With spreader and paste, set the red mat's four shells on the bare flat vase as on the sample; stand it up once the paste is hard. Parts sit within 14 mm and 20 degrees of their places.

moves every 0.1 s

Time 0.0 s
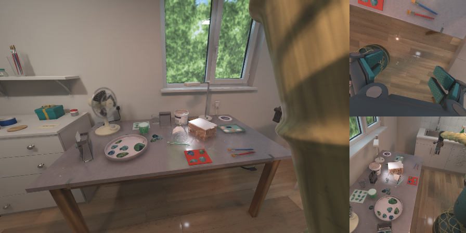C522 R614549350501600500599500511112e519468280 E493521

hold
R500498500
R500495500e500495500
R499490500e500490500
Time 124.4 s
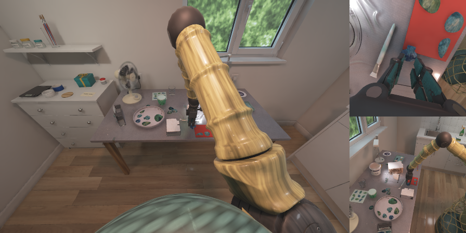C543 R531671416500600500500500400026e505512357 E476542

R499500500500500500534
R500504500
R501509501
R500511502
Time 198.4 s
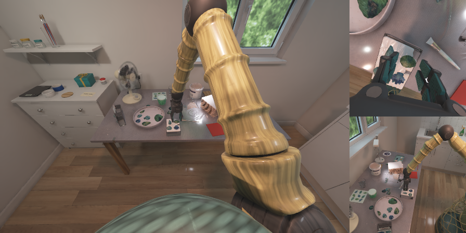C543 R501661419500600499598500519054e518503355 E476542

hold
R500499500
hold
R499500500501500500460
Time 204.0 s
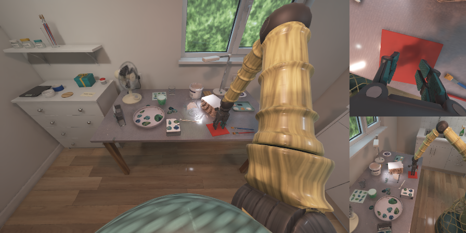C543 R587675410500600500599500514056e579510357 E476542

R499510499
R500509500
R500507500
hold
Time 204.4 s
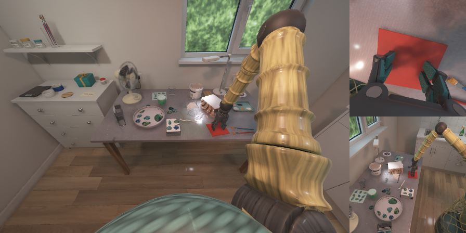C543 R587679410500600500599500514070e580513359 E476542

hold
hold
hold
R499500500
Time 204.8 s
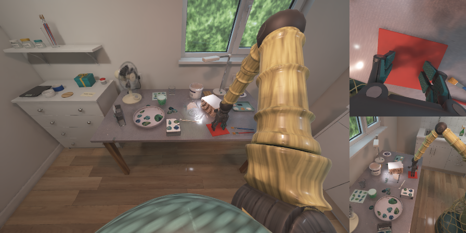C543 R587679410500600500599500514070e580513359 E476542

R499501500
R495501499
R487501497500502500500
R480501496500504500500
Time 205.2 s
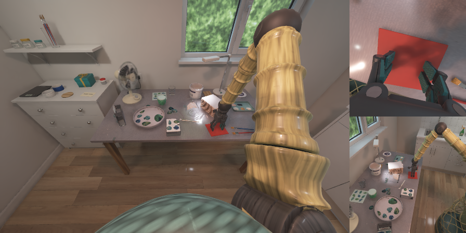C543 R583679410501600500599499512070e577513359 E476542

R476501495500505500500
R474501495500505501500
R473501495500504501500
R473501495500504500500
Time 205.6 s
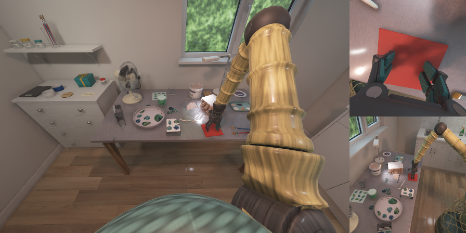C543 R574679408500600500600500506071e569511361 E476542

R473502495500505500500
R473501495500505501500
R474501495500505501500
R476501495500505500500
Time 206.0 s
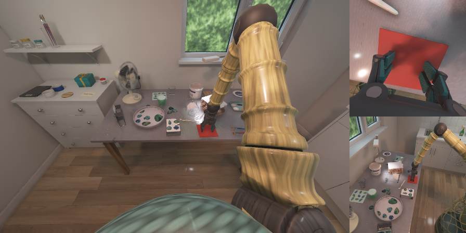C543 R562679406500600500600500498071e559510362 E476542

R478502496500504500500
R484502497
R493502498500501501500
hold
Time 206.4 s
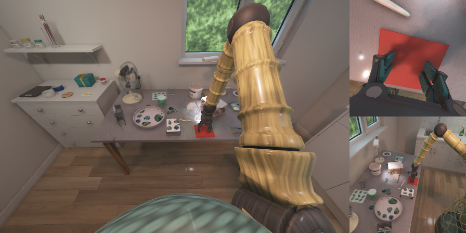C543 R557679405500600500600500495070e554510362 E476542

hold
R499491500
R498481500
R495472500
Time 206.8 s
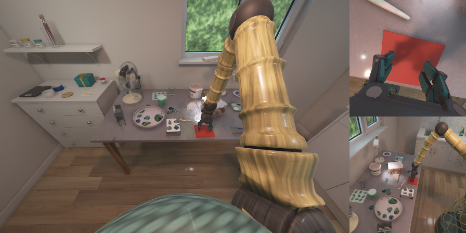C543 R557674405500600500600500495070e554507360 E476542

R490469500
R476469503
R461473505
R450475506
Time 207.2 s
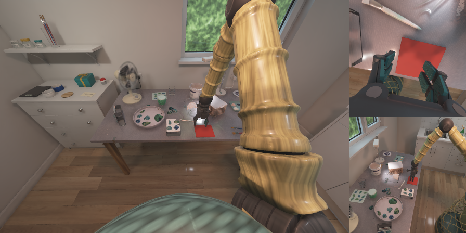C543 R544662407500600500600500495070e546497354 E476542

R444476507
R442480507500499500500
R441485507500497500500
R440492507500496501500
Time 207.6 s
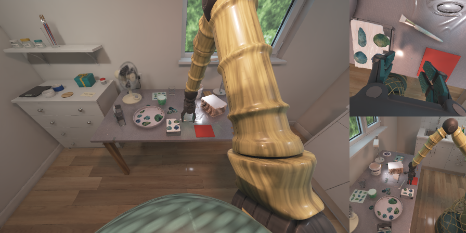C543 R523654410501600500600499497070e528493350 E476542

R439496507500495501500
R445499506500495501500
R452500506500495501500
R464501504
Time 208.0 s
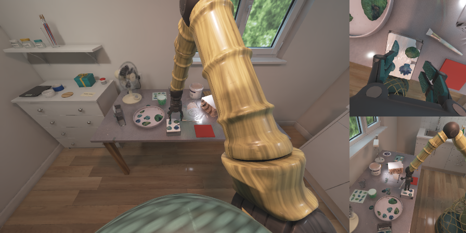C543 R497654414500600500600500505070e514496349 E476542

R477501503500498500500
R489500501
hold
R500500500500500501500
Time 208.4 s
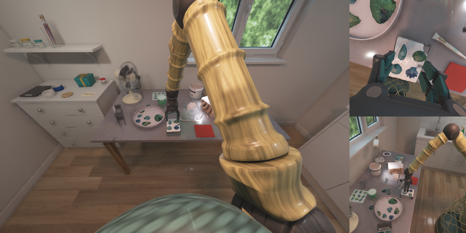C543 R493654414500600500600500506070e510497349 E476542

hold
hold
hold
hold
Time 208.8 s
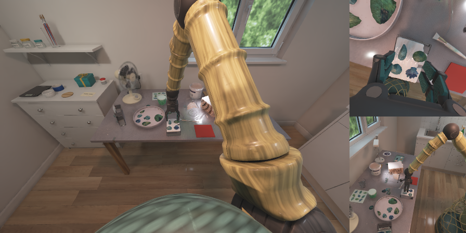C543 R493654414500600500600500506070e510497349 E476542

hold
hold
hold
hold
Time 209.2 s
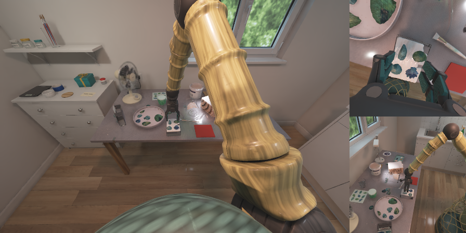C543 R493654414500600500600500506070e510497349 E476542

hold
hold
hold
hold
